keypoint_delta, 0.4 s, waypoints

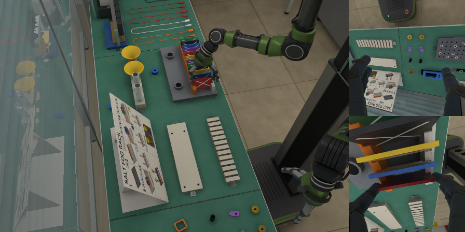R 141 1205 1035, 6 96 -26, 99 -3 10, 101, tips 0 -57 145, 12 53 147, -12 69 147. L 354 928 343, -18 96 22, 5 23 -97, 126, tips 0 75 145, 12 -74 147, -12 -74 147. Base. Camera 1299, 0 83 56, 100 0 0

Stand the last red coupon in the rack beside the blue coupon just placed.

R500500500477500498523499502t500484498i500516498 L500500500 B500500500
